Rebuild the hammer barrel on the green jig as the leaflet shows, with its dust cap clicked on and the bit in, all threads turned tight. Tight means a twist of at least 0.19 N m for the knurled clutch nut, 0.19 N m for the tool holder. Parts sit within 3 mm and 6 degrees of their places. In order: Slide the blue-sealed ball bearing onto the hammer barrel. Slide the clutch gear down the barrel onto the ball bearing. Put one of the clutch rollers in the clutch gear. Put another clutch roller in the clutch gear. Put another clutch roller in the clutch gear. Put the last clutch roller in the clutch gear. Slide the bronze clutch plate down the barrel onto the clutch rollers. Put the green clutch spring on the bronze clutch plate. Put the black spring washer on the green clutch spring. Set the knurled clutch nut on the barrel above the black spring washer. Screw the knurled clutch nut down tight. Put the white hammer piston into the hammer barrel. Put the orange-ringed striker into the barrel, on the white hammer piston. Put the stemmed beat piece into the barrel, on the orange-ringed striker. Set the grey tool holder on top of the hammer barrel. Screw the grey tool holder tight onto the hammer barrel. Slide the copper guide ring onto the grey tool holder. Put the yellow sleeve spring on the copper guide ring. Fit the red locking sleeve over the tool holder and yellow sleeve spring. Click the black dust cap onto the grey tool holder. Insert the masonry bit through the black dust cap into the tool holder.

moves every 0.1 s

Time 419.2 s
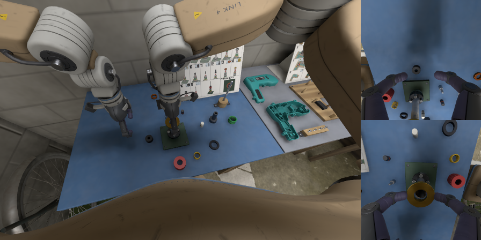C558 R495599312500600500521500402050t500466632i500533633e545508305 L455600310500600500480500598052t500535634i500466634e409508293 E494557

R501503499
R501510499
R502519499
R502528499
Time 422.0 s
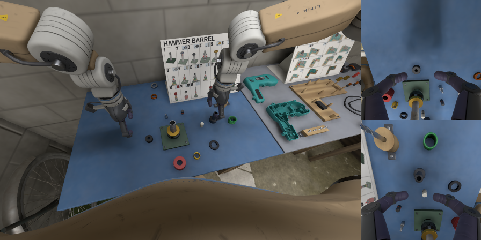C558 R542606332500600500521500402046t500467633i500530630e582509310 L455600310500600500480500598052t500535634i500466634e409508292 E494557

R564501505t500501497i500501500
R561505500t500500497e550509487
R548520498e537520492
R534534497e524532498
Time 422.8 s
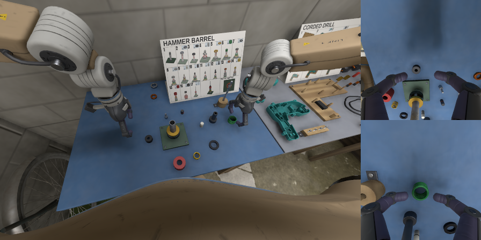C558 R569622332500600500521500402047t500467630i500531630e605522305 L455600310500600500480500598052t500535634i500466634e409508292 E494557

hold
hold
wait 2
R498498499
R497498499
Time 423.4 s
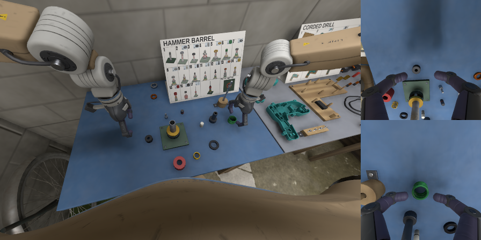C558 R568622332500600500521500402047t500467630i500531630e605522306 L455600310500600500480500598052t500535634i500466634e409508292 E494557

R498498499
hold
hold
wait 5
R499505499
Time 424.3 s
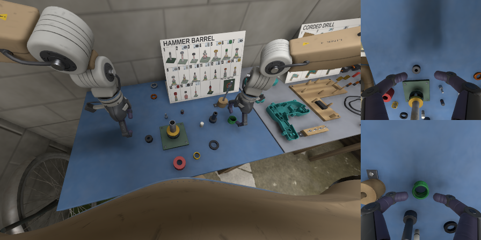C558 R568622332500600500521500402047t500467630i500531630e605522306 L455600310500600500480500598052t500535634i500466634e409508292 E494557

R500512499t500505500i500495501
R500514499t500511500i500488501
R500511499i500488500
Rt500505500i500495500
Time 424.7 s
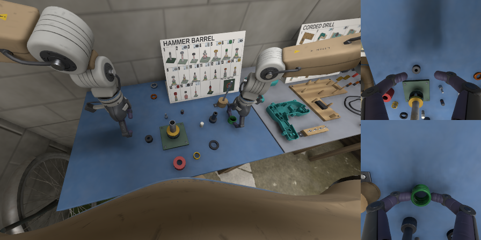C558 R568628332500600500521500402033t500475631i500525632e604526307 L455600310500600500480500598052t500535634i500466634e409508292 E494557

R499501498t500499499i500498498
Rt500501498i500495497
R500500499500499500500t500504498i500491496
R500499499i500492497
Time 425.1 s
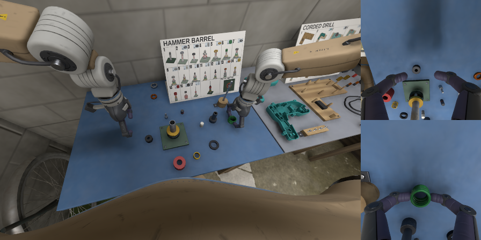C558 R568628333500600500522500402033t500474629i500524630e604526307 L455600310500600500480500598052t500535634i500466634e409508293 E494557

Rt500505498i500492497
hold
hold
hold
R500499498
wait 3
R500488499
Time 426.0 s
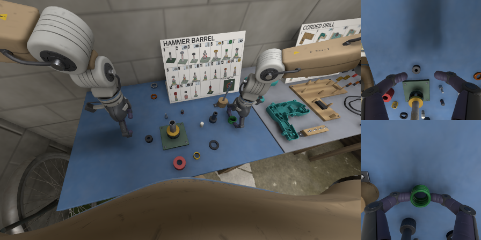C558 R568628332500600500522500402033t500474629i500524630e604526307 L455600310500600500480500598052t500535634i500466634e409508292 E494557

R500475498
R498459498
R494447498
R485441496
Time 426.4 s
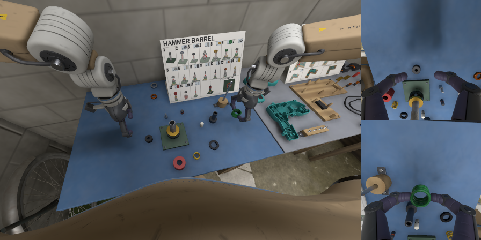C558 R567610332500600501522501402033t500474629i500524630e606517304 L455600310500600500480500598052t500535634i500466634e408508292 E494557

R475442492e486465496
R460451488e474469502
R448464485e463477507
R442480483e455487511
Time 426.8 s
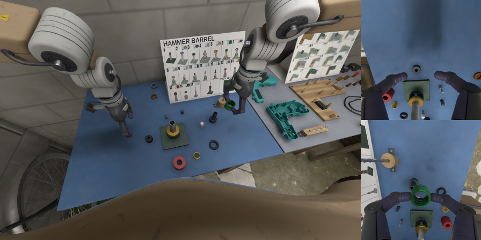C558 R549592327500600501522501402033t500474629i500524630e597505304 L455600310500600500480500598052t500535634i500466634e409508293 E494557

R438490481e450493512
R437496481e447499511
R438498481e446501507
R438499481e444502502
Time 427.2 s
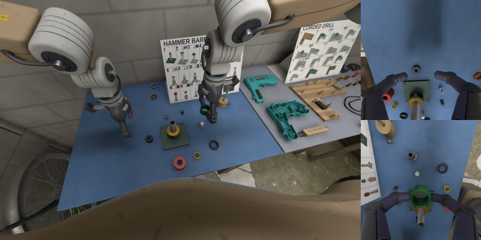C558 R523591320501600500522500402033t500474629i500524630e575503308 L455600310500600500480500598052t500535634i500466634e409508293 E494557

R438500481e443503498
R442502482e446506494
R447504484e450507491
R463507488
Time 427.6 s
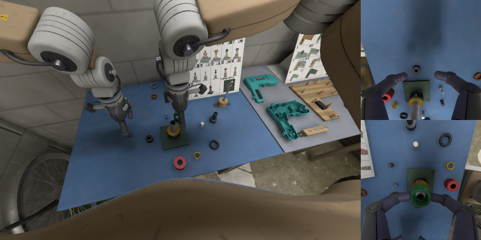C558 R499593313501600500522500402033t500474629i500524630e552505306 L455600310500600500480500598052t500535634i500466634e409508293 E494557

R477509493
R490506496
hold
R502499499
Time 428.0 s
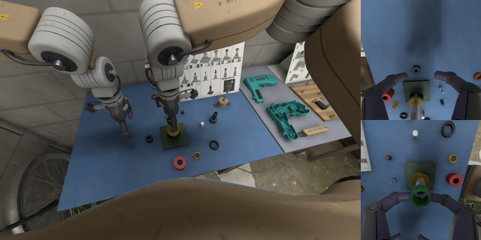C558 R495596312500600500522500402033t500474629i500524630e545507304 L455600310500600500480500598052t500535634i500466634e409508293 E494557

hold
hold
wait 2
R503498499
hold
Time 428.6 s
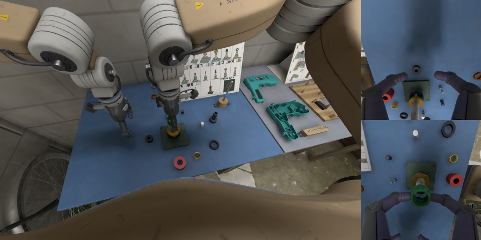C558 R495596312500600500522500402033t500474629i500524630e546507305 L455600310500600500480500598052t500535634i500466634e409508293 E494557

hold
R501499499
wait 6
R501501499
R501503499
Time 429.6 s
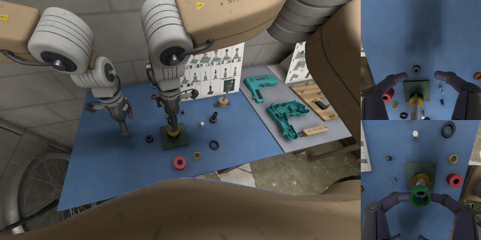C558 R495596312500600500522500402033t500474629i500524630e546507305 L455600310500600500480500598052t500535634i500466634e409508293 E494557

R501503499
R501502499
R502502499
R502503498
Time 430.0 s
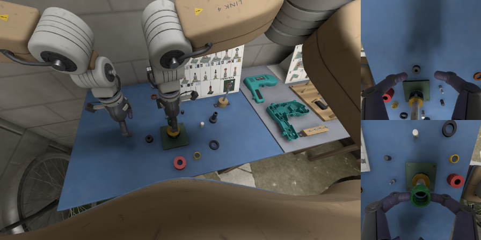C558 R495598312500600500522500402033t500474629i500524630e546509305 L455600310500600500480500598052t500535634i500466634e409508293 E494557

R501509498
R501517499
R501524499
R501527499
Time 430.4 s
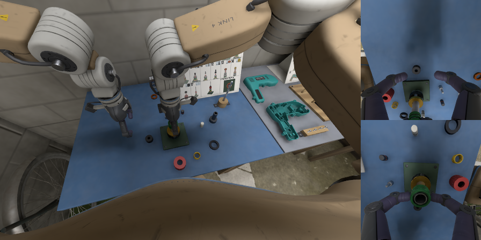C558 R495605312500600500522500402033t500474629i500524630e545513306 L455600310500600500480500598052t500535634i500466634e409508293 E494557

R501522499
R501515499t500504499i500494499
R501506499t500501500i500498500
Rt500499500i500501500
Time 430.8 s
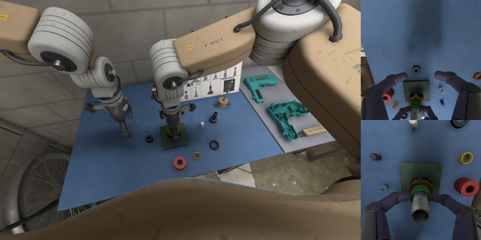C558 R495612312500600500522500402033t500474630i500524630e544518307 L455600310500600500480500598052t500535634i500466634e409508293 E494557

Rt500497500i500503500
Rt500495500i500505499
hold
Ri500503500
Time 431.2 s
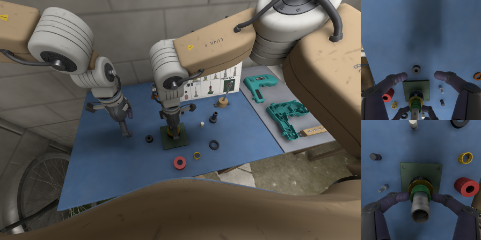C558 R495612312500600500522500402042t500470630i500528630e544518307 L455600310500600500480500598052t500535634i500466634e409508293 E494557

Ri500502500
Ri500501501
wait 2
R515497501i500501500 L501491499
R530494504 L500483499
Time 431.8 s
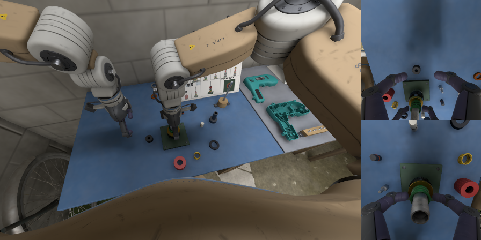C558 R498612313500600500522500402045t500468630i500530631e546518308 L455599310500600500480500598052t500535634i500466634e409508292 E494557

R547490506 L501481499
R559488508 L501483499
R563488509e558486505 L501490499
R560488508
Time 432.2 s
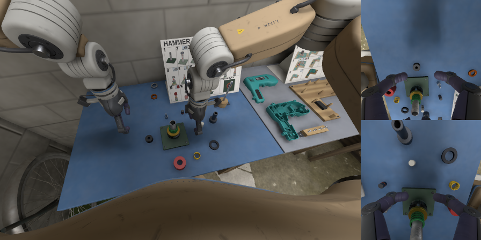C558 R517608316500600501522501402046t500468630i500531631e568513312 L455593310500600500480500598052t500535634i500466634e408504290 E494557

R546491505
R531493503 L500499499
R515496502
R505498500
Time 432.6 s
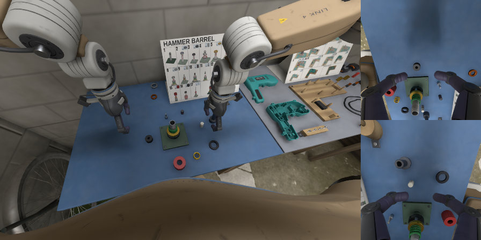C558 R534605318499600500522501402046t500468630i500531631e581511310 L454593310500600500480500598052t500535634i500466634e408504291 E494557

hold
hold
hold
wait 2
R499499499
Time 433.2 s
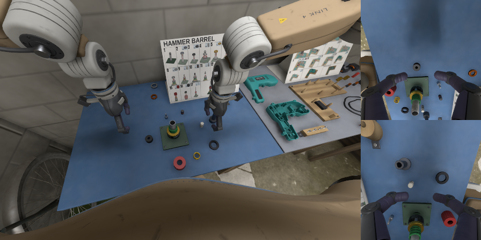C558 R534605318500600500522500402046t500468630i500531631e581511311 L454593310500600500480500598052t500535634i500466634e408504291 E494557

hold
hold
hold
B500499497
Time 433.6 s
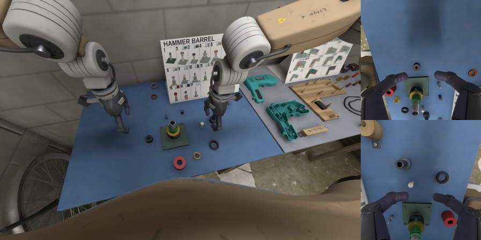C558 R534605318500600500522500402046t500468630i500531631e581511311 L454593310500600500480500598052t500535634i500466634e408504290 E494557

B499497488
B497493475
B494489461
B493485449
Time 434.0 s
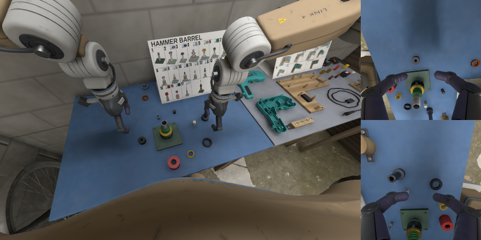C558 R534605318500600500522500402046t500468630i500531631e579511312 L455593310500600500480500598052t500535634i500466634e407504289 E494557

B492482440
B490480432
B489478426
B489478423
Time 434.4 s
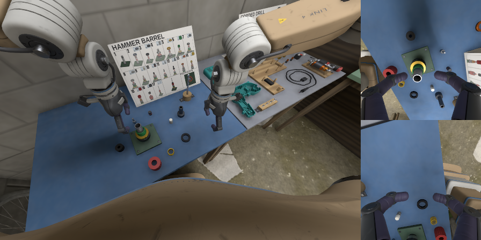C558 R534605318500600500522500402046t500468630i500531631e578511313 L454593310500600500480500598052t500535634i500466634e405504288 E494557

B489478423
B489478425
B490480431
B491482438
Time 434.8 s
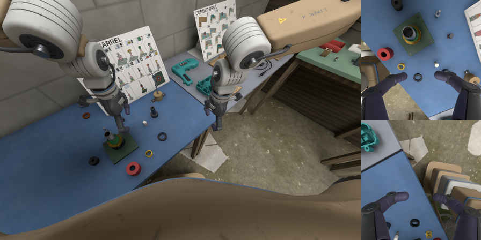C558 R534605318500600500522500402046t500468630i500531631e578511313 L454593310500600500480500598052t500535634i500466634e405504288 E494557

B492484447
B494488460
B496492472
B499496486
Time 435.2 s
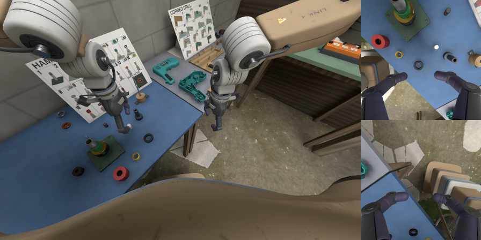C557 R534605318500600500522500402046t500468630i500531631e580511311 L454593310500600500480500598052t500535634i500466634e407504290 E494557

hold
hold
hold
L501498498
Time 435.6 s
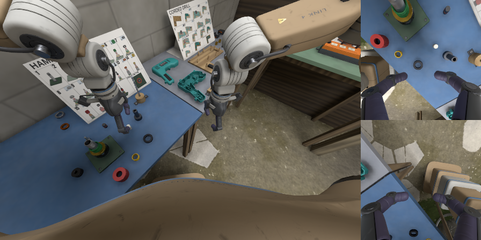C558 R534606318500600500522500402046t500468630i500531631e581511310 L454593310500600500480500598052t500535634i500466634e408504290 E494557

hold
hold
hold
E511498
E536493
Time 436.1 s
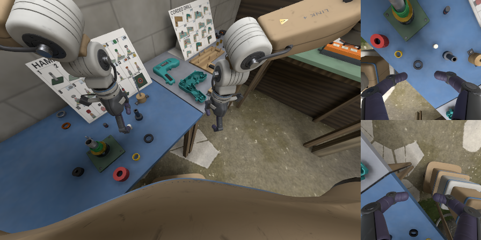C557 R535605318500600500521500402046t500468630i500531631e582511310 L455593311500600500480500598052t500535634i500466634e409504291 E495557

E570486
E602479
E623475
E630474
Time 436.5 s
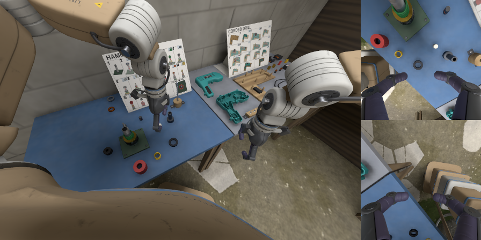C552 R567607295500600500478500402046t500468630i500531631e606512268 L492594322500600500523500597052t500535634i500466634e441506324 E519552

E621476
E594481
E558488
hold
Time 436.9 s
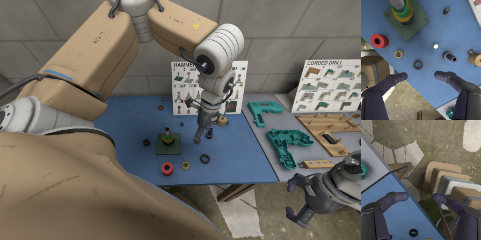C548 R586608265500600500443500418046t500468630i500531631e612514225 L526596318500600500558500581052t500535634i500466634e480507339 E542548

hold
hold
hold
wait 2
L501510496
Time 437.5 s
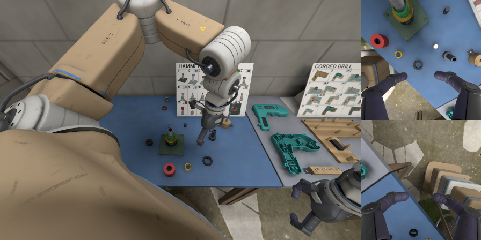C548 R586608263500600500441500419046t500468630i500531631e612514223 L528596318500600500560500580052t500535634i500466634e482507339 E543548

L503523493
L506536490500501500500
L508545487
L508550486
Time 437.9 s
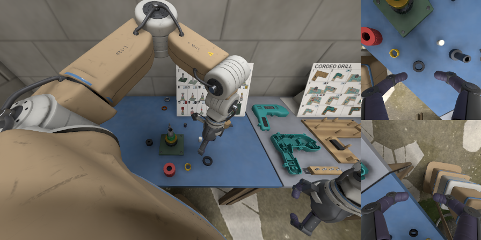C548 R586608263500600500441500419046t500468630i500531631e612514223 L530611314499600500561501579053t500535634i500466634e490517339 E543548

L507546486500501499500
L505536489
L503523493501501499500
L501511496
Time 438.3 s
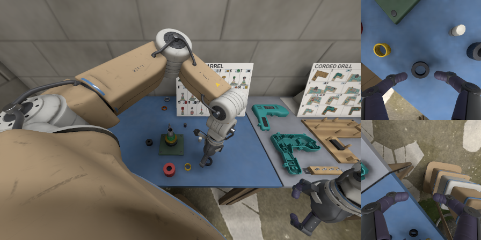C548 R586608263500600500441500419046t500468630i500531631e611514223 L533627310499600500562500579053t500535634i500466634e497529337 E543548

hold
hold
hold
hold
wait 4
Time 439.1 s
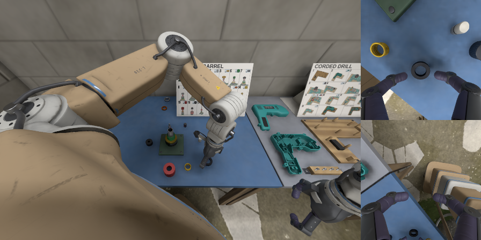C548 R586608263500600500441500419046t500468630i500531631e612514223 L533628309500600500562500579053t500535634i500466634e497530337 E543548

L500505499
L500511498e504506498
L500512498
L499510498t500498497i500503496
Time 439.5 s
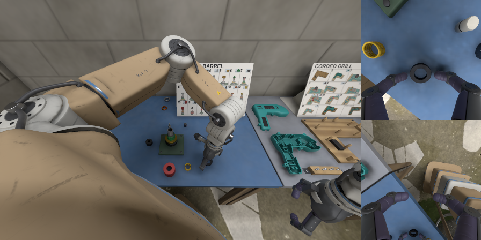C548 R586608263500600500441500419046t500468630i500531631e611514223 L533632309500600500562500579052t500534634i500466634e498532336 E543548

L499507499t500498498i500503499
L499505499t500496498i500506499
L499503499t500491499i500509499
L499503499t500500501i500502499
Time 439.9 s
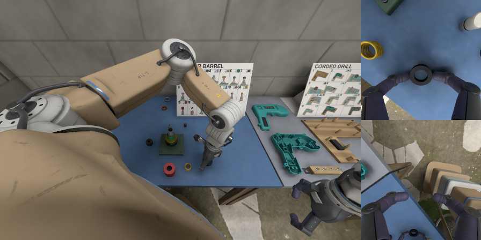C548 R586608263500600500441500419046t500468630i500531631e612514223 L534634309500600500562500578041t500528631i500471631e499533336 E543548

Lt500498498i500505498
L499502500t500498498i500507497
hold
Lt500495499i500509498
Li500508499
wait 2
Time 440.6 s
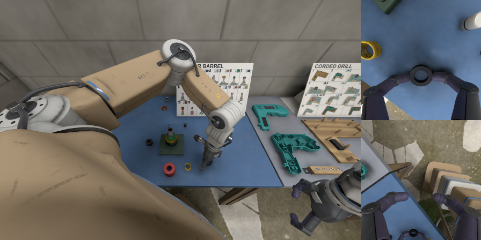C548 R586608263500600500441500419046t500468630i500531631e612514223 L534634309500600500562500579039t500528629i500473629e499534336 E543548

L499497499
L498492500
L493482503
L485472507
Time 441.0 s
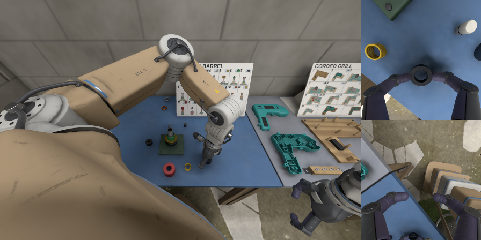C548 R586608263500600500441500419046t500468630i500531631e611514223 L532629310500600500562500579039t500528630i500473630e497531337 E543548

L472465513
L462461519
L457459522
L455458523e446469515
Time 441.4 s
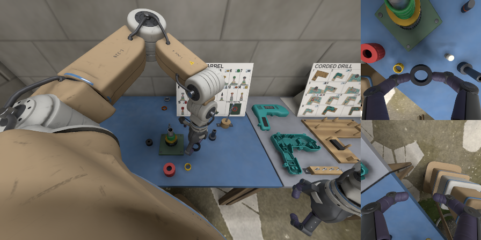C548 R586608263500600500441500419046t500468630i500531631e612514223 L519615317501600500562499579039t500528630i500473630e481520345 E543548

L455459522e443472510
L455461522e439477506
L455469522e440485502
L457480521e447489497
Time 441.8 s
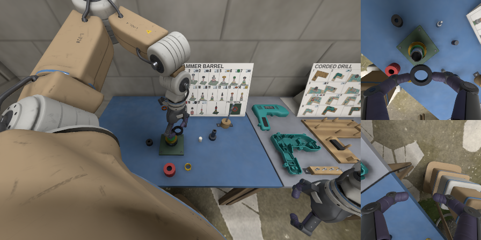C548 R586608263500600500441500419046t500468630i500531631e612514223 L498599328501600500562499579039t500528630i500473630e455510348 E543548

L470497515e467497498
L486510506
L495509502
hold
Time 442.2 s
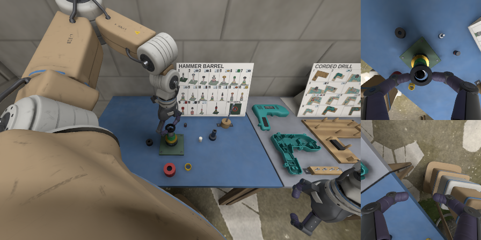C548 R586608263500600500441500419046t500468630i500531631e612514223 L492601331500600500562500579039t500528630i500473630e445510348 E543548

L499499498
hold
hold
hold
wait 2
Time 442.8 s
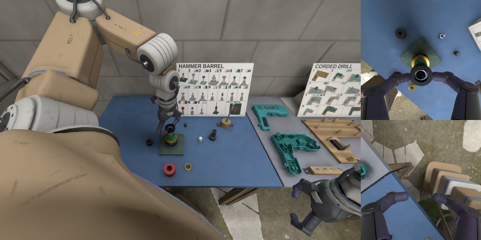C548 R586608263500600500441500419046t500468630i500531631e612514223 L492602331500600500562500579039t500528630i500473630e445510348 E543548

hold
L501499498
L501499497
L501500497
L500501497
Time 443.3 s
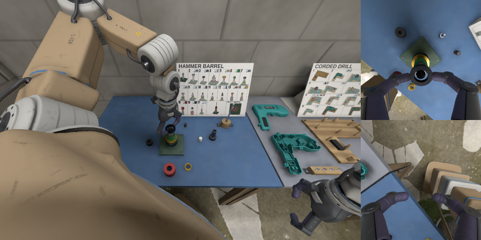C548 R586608263500600500441500419046t500468630i500531631e612514223 L492602331500600500562500579039t500528630i500473630e446510348 E543548

L500501498
L500501499
L500501499
L500503498
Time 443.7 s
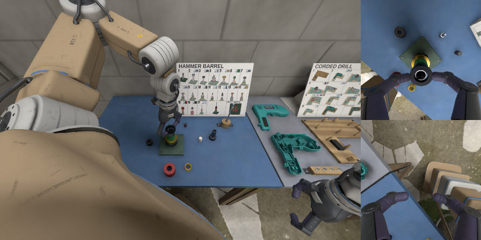C548 R586608263500600500441500419046t500468630i500531631e612514223 L492603331500600500562500579039t500528630i500473630e447511348 E543548

L500510498
L500516498
L500516499
L499513499t500496499i500506498
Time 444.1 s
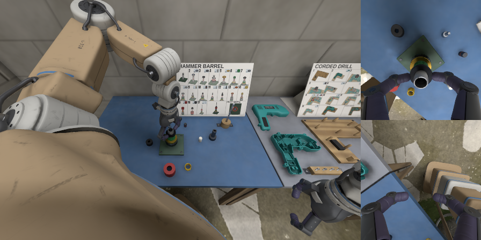C548 R586608263500600500441500419046t500468630i500531631e612514223 L492610331500600500562500579039t500528630i500473630e449515349 E543548

L499507499t500499500i500502500
L500501498t500501500i500499500
Lt500503500i500497500
Lt500505502i500495502
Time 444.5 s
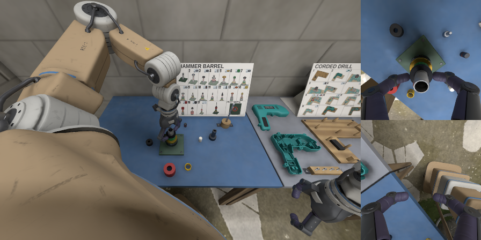C548 R586608263500600500441500419046t500468630i500531631e612514223 L492611331500600500562500579043t500531630i500471630e449516350 E543548

Lt500506503i500494503
L500498499t500504503
Lt500501501
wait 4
L500498498
hold
hold
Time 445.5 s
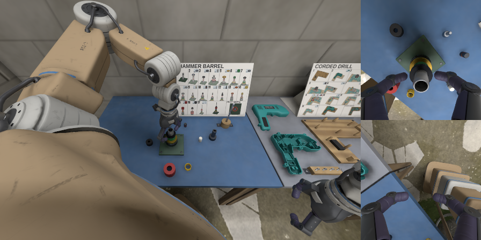C548 R586608263500600500441500419046t500468630i500531631e612514223 L492611331500600500562500579052t500534633i500466633e449516350 E543548

L500499498
hold
L499498500
L492493508499498500500
L484490519499495499500i500501499
L480492536498487496500
